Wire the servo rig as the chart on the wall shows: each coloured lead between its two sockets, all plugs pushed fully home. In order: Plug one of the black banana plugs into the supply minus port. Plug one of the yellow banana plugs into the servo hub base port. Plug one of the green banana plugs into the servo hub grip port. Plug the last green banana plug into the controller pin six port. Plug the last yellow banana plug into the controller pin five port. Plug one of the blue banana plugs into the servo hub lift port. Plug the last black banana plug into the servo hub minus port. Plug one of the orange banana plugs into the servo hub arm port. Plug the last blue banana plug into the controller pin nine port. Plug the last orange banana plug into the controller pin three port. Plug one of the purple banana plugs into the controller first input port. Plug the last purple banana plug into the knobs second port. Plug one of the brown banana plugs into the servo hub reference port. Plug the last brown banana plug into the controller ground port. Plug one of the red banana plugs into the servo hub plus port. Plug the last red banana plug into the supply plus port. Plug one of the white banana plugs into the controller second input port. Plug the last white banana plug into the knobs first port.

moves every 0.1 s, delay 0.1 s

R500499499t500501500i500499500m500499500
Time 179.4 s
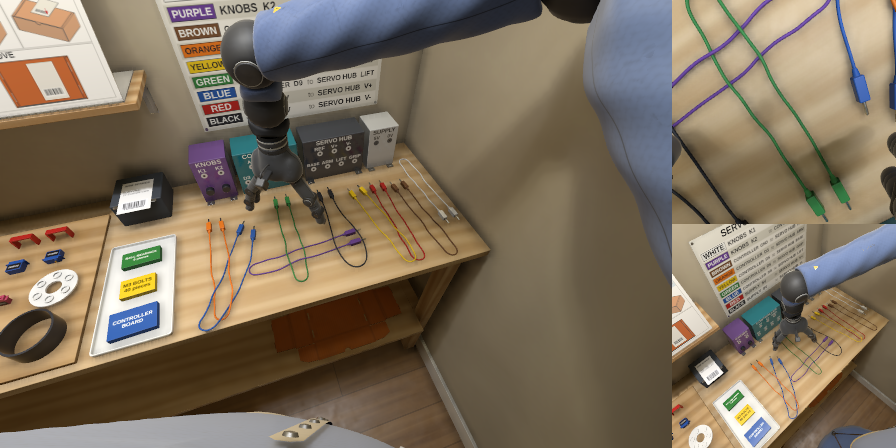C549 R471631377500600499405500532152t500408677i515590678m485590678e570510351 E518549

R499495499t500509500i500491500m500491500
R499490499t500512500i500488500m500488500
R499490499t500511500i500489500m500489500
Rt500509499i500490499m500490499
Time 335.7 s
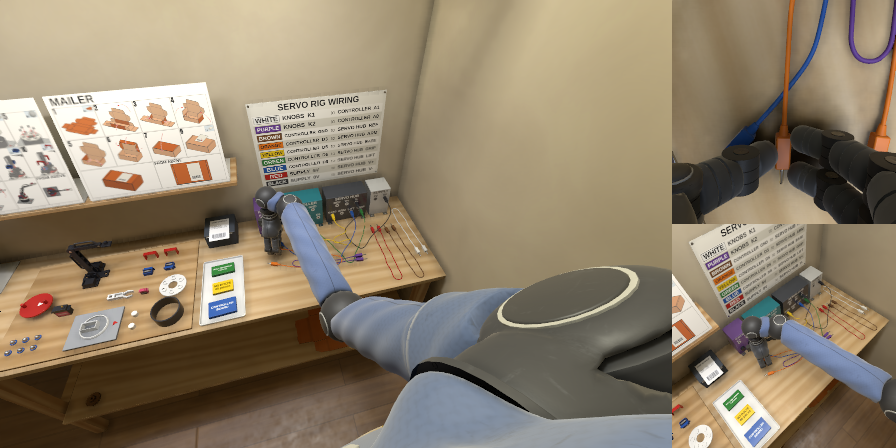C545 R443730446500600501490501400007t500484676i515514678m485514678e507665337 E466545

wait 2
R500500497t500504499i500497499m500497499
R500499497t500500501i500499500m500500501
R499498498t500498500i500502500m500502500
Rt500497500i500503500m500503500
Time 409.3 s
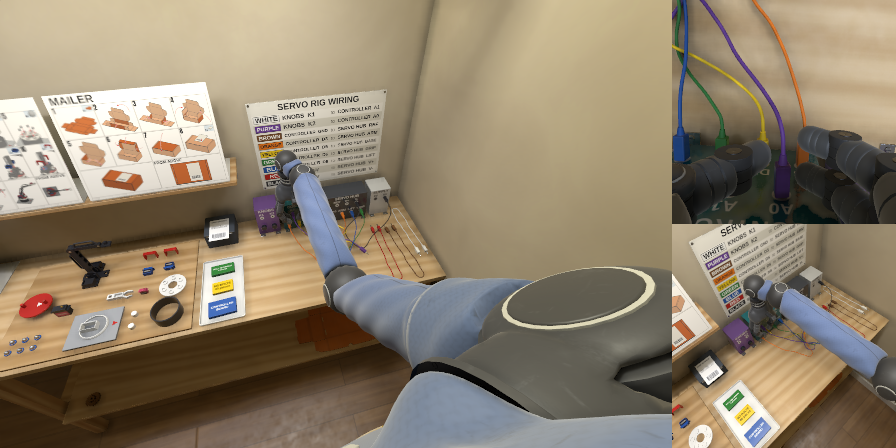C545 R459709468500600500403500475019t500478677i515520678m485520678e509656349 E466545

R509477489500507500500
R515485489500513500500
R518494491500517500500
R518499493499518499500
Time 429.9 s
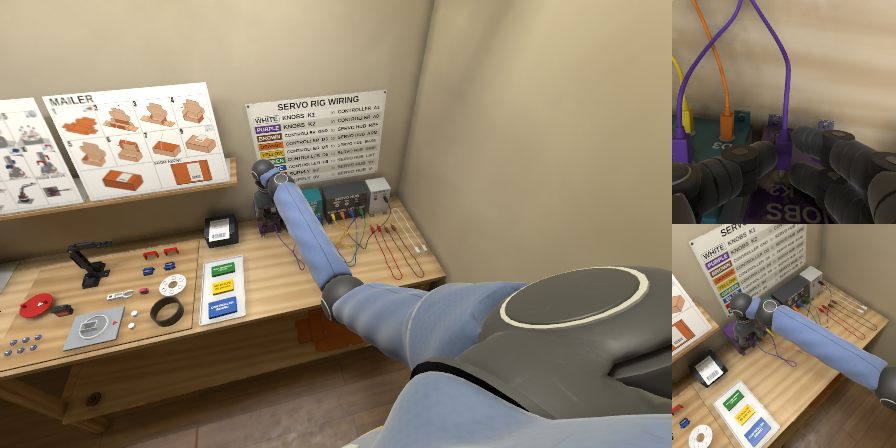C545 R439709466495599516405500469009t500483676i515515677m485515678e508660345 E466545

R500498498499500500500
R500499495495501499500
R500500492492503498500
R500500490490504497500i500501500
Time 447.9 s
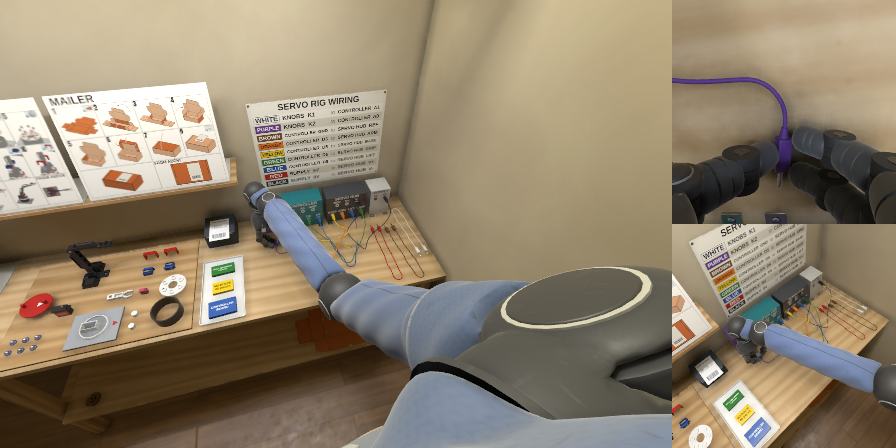C545 R440730453513599501401513493008t500484676i515515677m485515678e506659346 E466545

R501488498501500501500
R501476498502500502500t500506498
R501465499
R501459500500499500500
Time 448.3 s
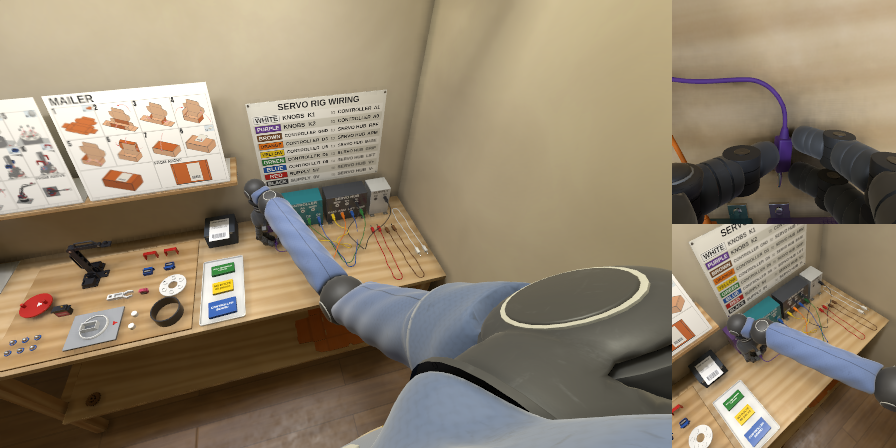C545 R441725453511599502401511493007t500485676i515515678m485514678e508660344 E466545

R500461503499495502500
R500469506498490504500
R500482507498487505500
R500494509498486506500
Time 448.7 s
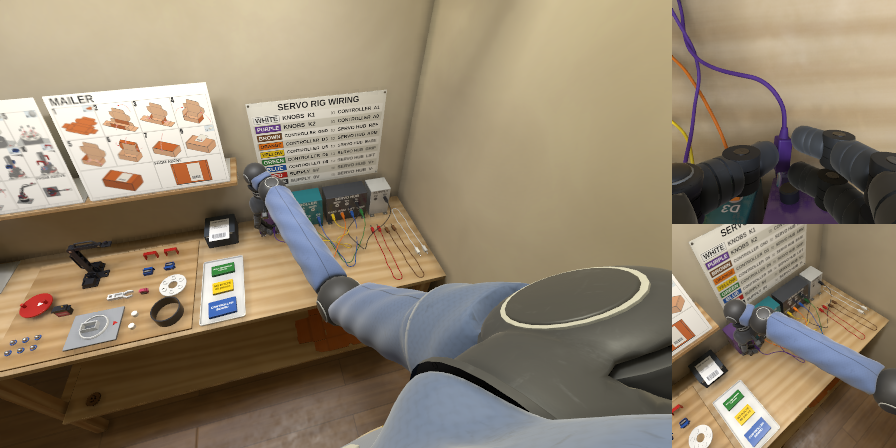C545 R441710455507600502401507485008t500484676i515515677m485514678e505659344 E466545

R498499514498489505500
R496497517499494502500
R497497510
R499498502
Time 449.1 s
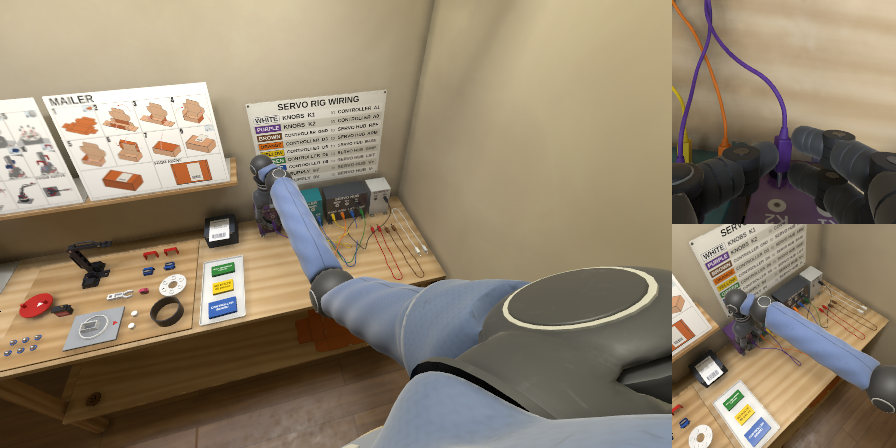C545 R440708461500600500405500469008t500484676i515515677m485514678e501655348 E466545

R500497498501500501500
hold
hold
hold
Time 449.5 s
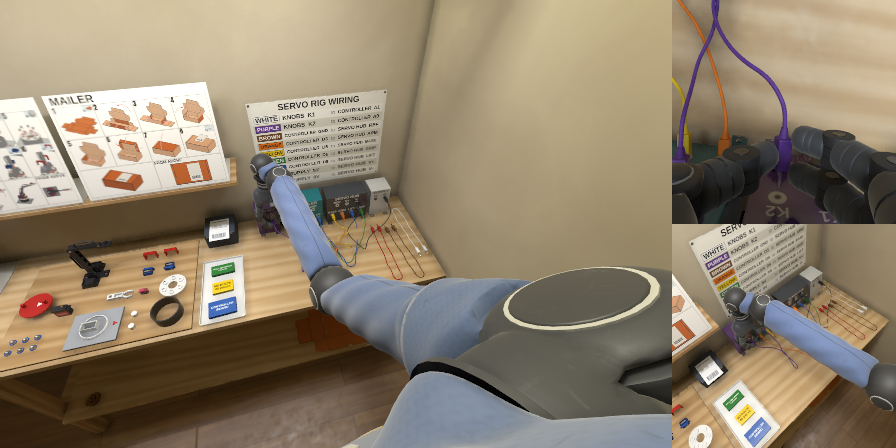C545 R440708462499600500405500469008t500484676i515515677m485514678e501655348 E466545

R498499504500501500500
R497499508501503500500
R497498508
R498498505
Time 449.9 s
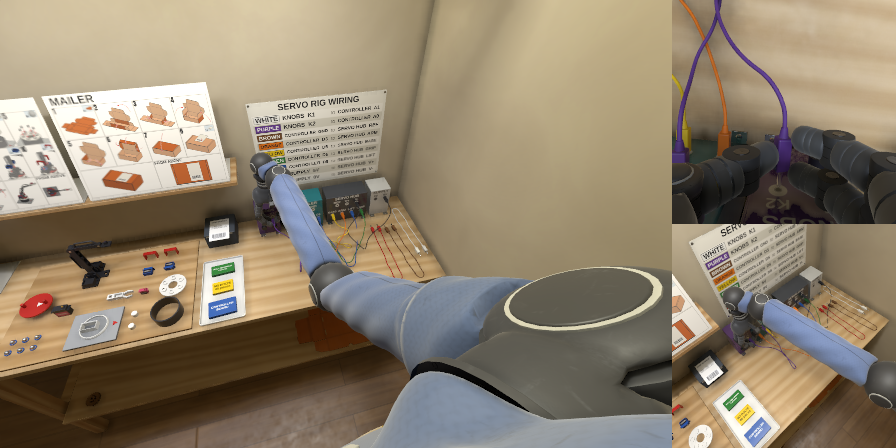C545 R439708464500600500404500471008t500484676i515515677m485514678e501653350 E466545

R499497502
hold
hold
R499498500t500513494i500489496m500489496
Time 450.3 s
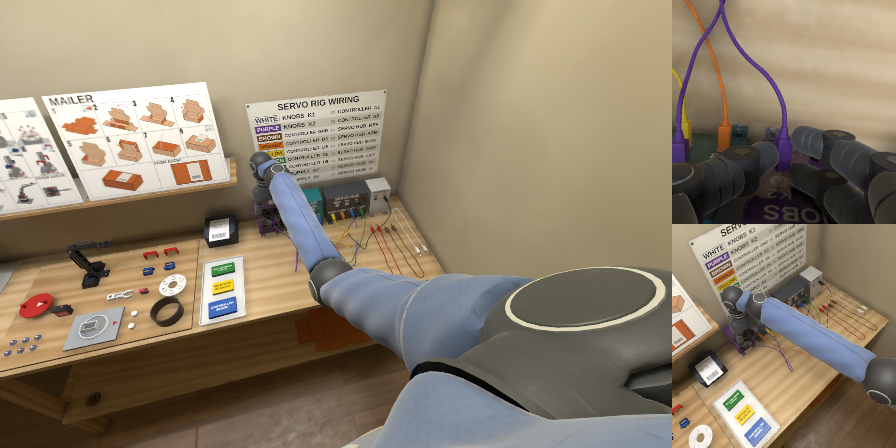C545 R438708466500600501404500471007t500485676i515515677m485514678e501652351 E466545

R499499502500499500500t500522489i500482492m500482492
R500498503500495500500t500526487i500479491m500480491
R500497504500491500500
R500497503500494500500m500485494
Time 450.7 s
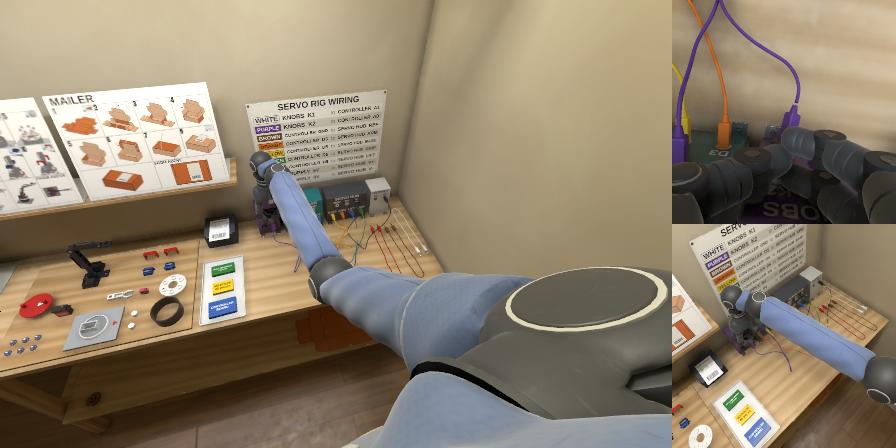C545 R438709466500600500405500468000t500497671i515506674m485507675e501651352 E466545

Rm500486494
R500498500t500507496i500493497m500492496
R500498499t500494503i500504502m500503501
R500498499t500485506i500511504m500510503
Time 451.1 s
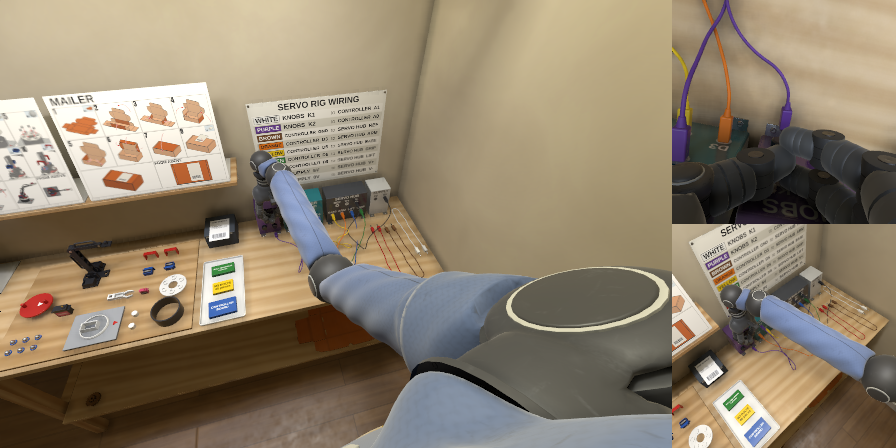C545 R438709467500600500407500462000t500497671i515506674m485506675e501650353 E466545

Rt500485505i500511503m500512503
Rm500513503
R499500497500501500500i500504501m500511503
R501502489500507500500m500508502
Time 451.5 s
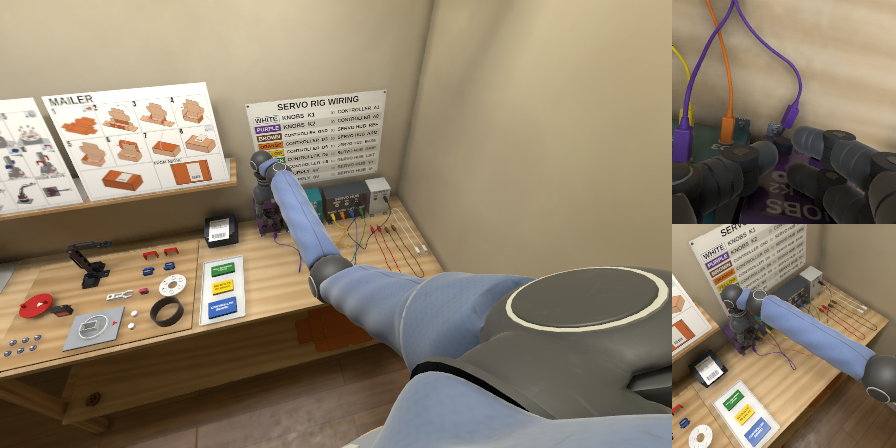C545 R439708467499600500407500463010t500483676i515516677m485515677e501650353 E466545

R503503482500512500500t500504500i500497500m500499501
R502501486500509500500i500496500m500494499
R501499494t500505500i500495500m500493499
R500499499t500505500i500496500m500493499
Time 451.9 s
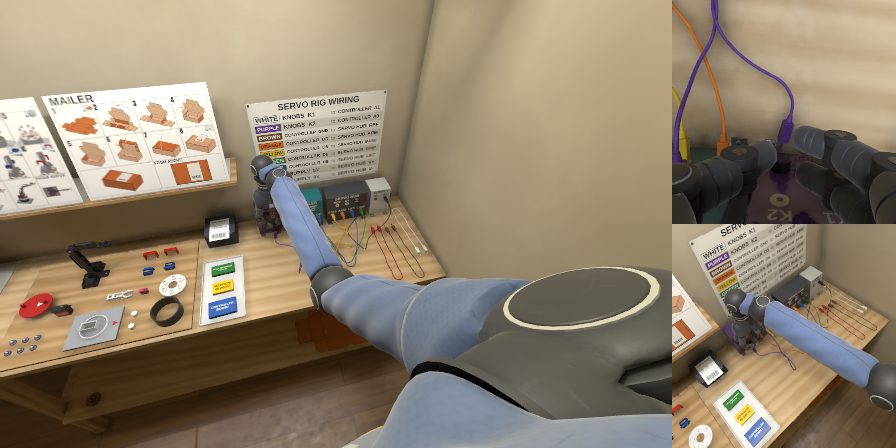C545 R440710462499600500403499474011t500484676i515515678m485519679e502655348 E466545

Rt500504500i500495500m500494500
Rt500505500i500495500m500495500
Rt500504500i500495500m500495500
Rt500501500i500499500m500499500
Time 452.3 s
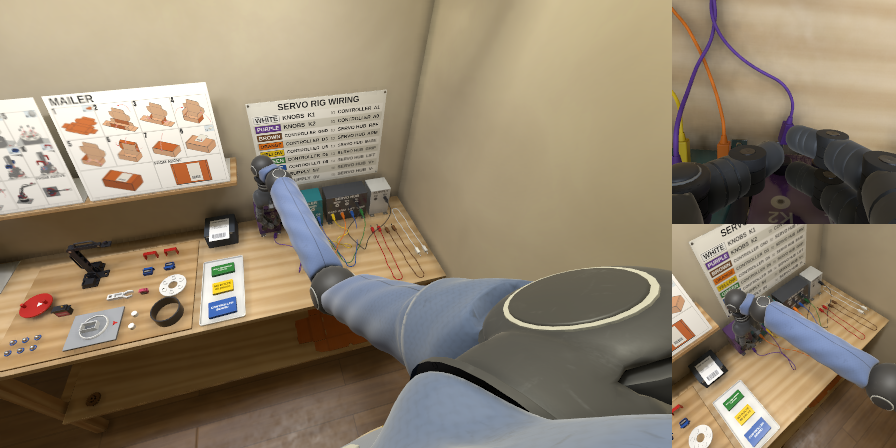C545 R440710462499600500403499475000t500489676i515510678m485512678e502655348 E466545

R499497499t500507497i500495498m500494498
R499497502t500516492i500488494m500487494
R499497503t500525486i500480490m500480490
R499497503t500521487i500482491
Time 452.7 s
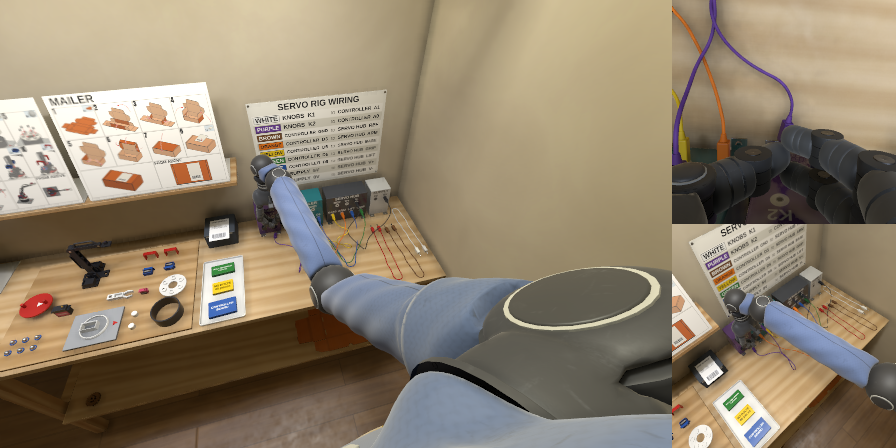C545 R439710463499600500403500475000t500494675i515506677m485507677e501654349 E466545

R498497502t500515492i500487494m500488494
R499497502t500508496i500493497m500493497
R499498501t500502499i500497499m500498499
Rt500497501i500502501m500502501
